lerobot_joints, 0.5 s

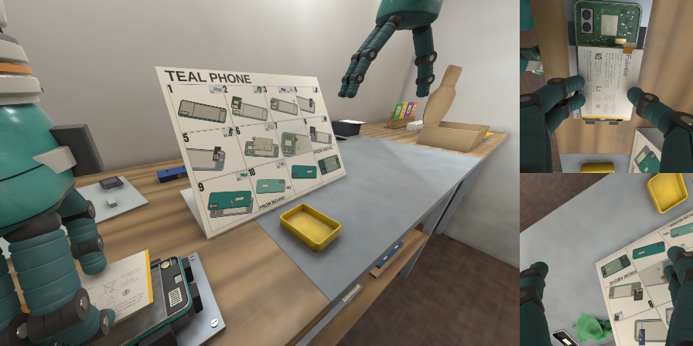R joints 98 71 -68 90 -79 97 132, 510 -282 232, 0 0 -100, 0 100 0, 126, tips 0 -75 146, 12 74 147, -12 74 147. L joints 80 55 -68 135 80 -91 -58, 308 122 76, 1 1 -100, 90 44 2, 46, tips 0 32 145, 12 -31 147, -12 -31 147. Torso joints 466. Base. Camera 199 -13 227, 90 -12 -43, -13 -99 0
{"right_j1.pos": 98.0, "right_j2.pos": 71.1, "right_j3.pos": -68.3, "right_j4.pos": 90.4, "right_j5.pos": -79.4, "right_j6.pos": 97.4, "right_j7.pos": 132.2, "right_grip.pos": 100, "right_thumb_x.pos": 0.0, "right_thumb_y.pos": -74.9, "right_thumb_z.pos": 145.6, "right_index_x.pos": 11.5, "right_index_y.pos": 73.6, "right_index_z.pos": 146.7, "right_middle_x.pos": -11.5, "right_middle_y.pos": 73.6, "right_middle_z.pos": 146.7, "left_j1.pos": 79.7, "left_j2.pos": 55.4, "left_j3.pos": -68.4, "left_j4.pos": 135.5, "left_j5.pos": 80.1, "left_j6.pos": -91.2, "left_j7.pos": -57.8, "left_grip.pos": 36, "left_thumb_x.pos": 0.0, "left_thumb_y.pos": 31.8, "left_thumb_z.pos": 145.4, "left_index_x.pos": 11.5, "left_index_y.pos": -31.3, "left_index_z.pos": 146.6, "left_middle_x.pos": -11.5, "left_middle_y.pos": -31.3, "left_middle_z.pos": 146.6, "t1.pos": 466.2, "forward.pos": 0.0, "left.pos": 0.0, "turn_left.pos": 0.0}

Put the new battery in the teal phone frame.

{"right_j1.pos": 98.0, "right_j2.pos": 71.2, "right_j3.pos": -68.3, "right_j4.pos": 90.4, "right_j5.pos": -79.4, "right_j6.pos": 97.4, "right_j7.pos": 132.2, "right_grip.pos": 100, "right_thumb_x.pos": 0.0, "right_thumb_y.pos": -74.9, "right_thumb_z.pos": 145.6, "right_index_x.pos": 11.5, "right_index_y.pos": 73.6, "right_index_z.pos": 146.7, "right_middle_x.pos": -11.5, "right_middle_y.pos": 73.6, "right_middle_z.pos": 146.7, "left_j1.pos": 78.3, "left_j2.pos": 54.2, "left_j3.pos": -69.7, "left_j4.pos": 135.3, "left_j5.pos": 77.9, "left_j6.pos": -90.4, "left_j7.pos": -57.6, "left_grip.pos": 25, "left_thumb_x.pos": 0.0, "left_thumb_y.pos": 17.9, "left_thumb_z.pos": 142.2, "left_index_x.pos": 11.5, "left_index_y.pos": -20.3, "left_index_z.pos": 144.5, "left_middle_x.pos": -11.5, "left_middle_y.pos": -20.4, "left_middle_z.pos": 144.5, "t1.pos": 466.1, "forward.pos": -0.1, "left.pos": -0.1, "turn_left.pos": 0.0}
